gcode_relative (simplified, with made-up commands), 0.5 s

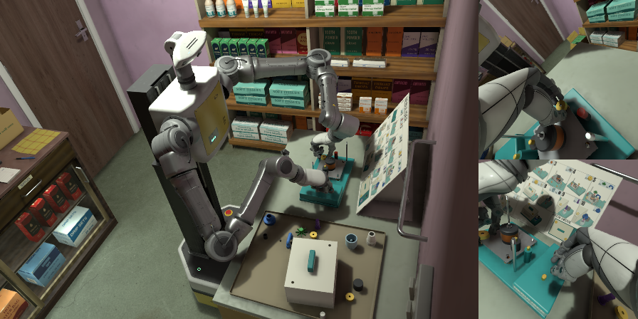R 537 -37 63, 3 30 -95, 98 20 10, 5, tips 17 40 134, 26 61 136, 7 61 135, -11 44 71. L 505 158 50, 0 -1 -100, 97 -25 0, 20, tips 16 -32 134, 25 -70 135, 7 -66 135, -11 -45 61. Base. Camera 832 -1061 1168, -39 65 -65, 91 37 -18

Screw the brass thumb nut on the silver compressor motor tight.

T1 G91 G1 X0.0 Y0.4 Z0.0 A0.0 B0.0 C0.0 S14.3
T2 G91 G1 X-0.1 Y-0.4 Z-0.1 A-0.1 B0.1 C2.4 S31.3
T2 M100 (thumb) -1.8 7.3 0.8
T2 M100 (index) 1.0 -4.2 1.1
T2 M100 (middle) -1.5 -6.5 0.5
T2 M100 (ring) 0.1 1.0 8.9
